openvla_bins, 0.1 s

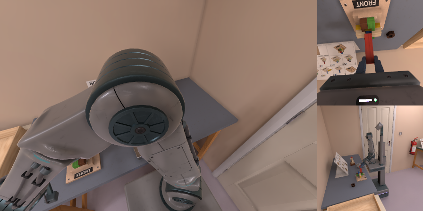R -371 174 464, -33 -7 94, -91 29 -30, 23. Base. Camera 635, 0 -70 -71

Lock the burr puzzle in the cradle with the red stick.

127 129 130 126 127 127 1 128 128 128
